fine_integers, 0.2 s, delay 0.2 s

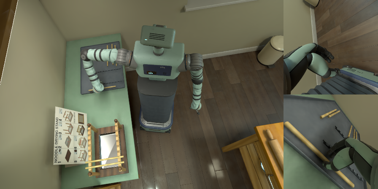R 29 -517 820, 0 0 -100, -97 -26 0, 21, tips 13 22 104, 18 56 105, 3 56 105. L 39 354 555, 5 -40 -92, 79 -55 28, 30, tips 13 -18 104, 17 -61 105, 3 -60 105. Base. Camera 723 39 2300, -40 -11 -91, -12 99 -6
2942,-51739,82039,-24954,19078,93,2103,1269,2248,10436,1786,5610,10532,322,5612,10543,3871,35365,55542,24580,12186,-1891,2997,1276,-1801,10422,1728,-6098,10531,302,-6018,10512,0,0,0

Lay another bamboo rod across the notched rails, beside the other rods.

2799,-51676,81405,-24955,19086,66,2156,1280,2245,10438,1784,5624,10536,288,5659,10524,3877,35359,55543,24579,12186,-1890,2967,1295,-1839,10420,1725,-6102,10529,299,-6022,10509,-1,-1,-2
